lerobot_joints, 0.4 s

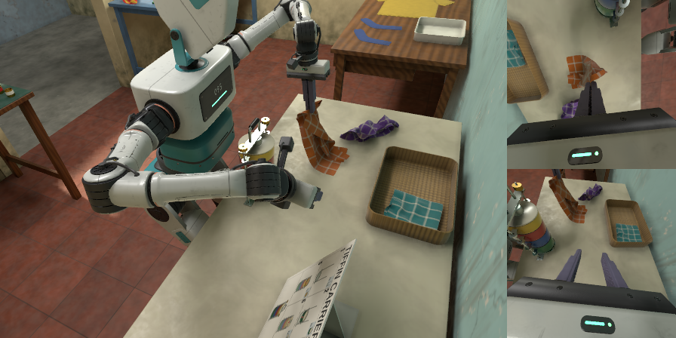R joints 124 63 -118 88 -36 69 -63, 506 -237 228, 14 69 -71, 98 -20 0, 49. L joints 124 45 -101 115 112 -89 -26, 397 170 202, 11 -1 -99, -99 9 -11, 3. Torso joints 286. Base. Camera 661 -837 855, -33 67 -66, 92 39 -6
{"right_j1.pos": 124.0, "right_j2.pos": 63.0, "right_j3.pos": -118.3, "right_j4.pos": 88.2, "right_j5.pos": -36.2, "right_j6.pos": 69.5, "right_j7.pos": -62.8, "right_grip.pos": 39, "left_j1.pos": 124.4, "left_j2.pos": 44.5, "left_j3.pos": -101.1, "left_j4.pos": 115.5, "left_j5.pos": 111.9, "left_j6.pos": -89.5, "left_j7.pos": -26.3, "left_grip.pos": 2, "t1.pos": 286.1, "forward.pos": 0.0, "left.pos": 0.0, "turn_left.pos": 0.0}

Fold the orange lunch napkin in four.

{"right_j1.pos": 124.0, "right_j2.pos": 63.0, "right_j3.pos": -118.3, "right_j4.pos": 88.2, "right_j5.pos": -36.3, "right_j6.pos": 69.5, "right_j7.pos": -62.8, "right_grip.pos": 39, "left_j1.pos": 120.3, "left_j2.pos": 45.6, "left_j3.pos": -102.9, "left_j4.pos": 119.2, "left_j5.pos": 111.0, "left_j6.pos": -87.3, "left_j7.pos": -22.3, "left_grip.pos": 0, "t1.pos": 286.1, "forward.pos": 0.0, "left.pos": 0.0, "turn_left.pos": 0.0}
